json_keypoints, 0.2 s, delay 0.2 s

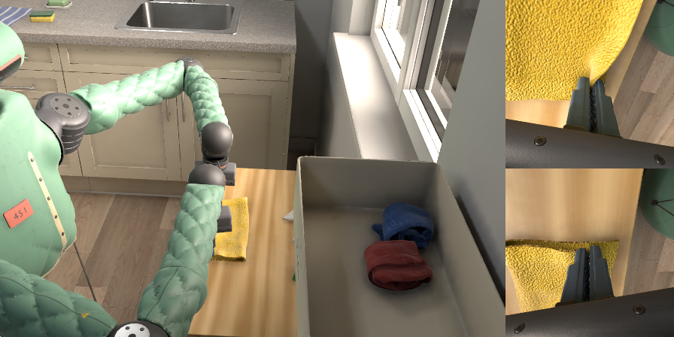R 529 147 26, 0 0 -100, -88 -47 0, 3. L 470 342 25, -4 -1 -100, -96 -28 4, 3. Camera 897 -750 933, -23 79 -56, 96 29 3
{"right": {"points": [528.7, 147.7, 145.6, 539.0, 152.8, 25.6, 518.7, 141.9, 25.6]}, "left": {"points": [475.5, 342.5, 144.9, 459.2, 338.3, 25.5, 481.7, 344.9, 24.5]}}

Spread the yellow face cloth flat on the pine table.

{"right": {"points": [526.1, 143.0, 146.3, 542.0, 151.1, 26.2, 510.3, 134.1, 26.3]}, "left": {"points": [473.0, 346.4, 145.3, 451.7, 340.9, 26.0, 485.8, 350.9, 24.8]}}
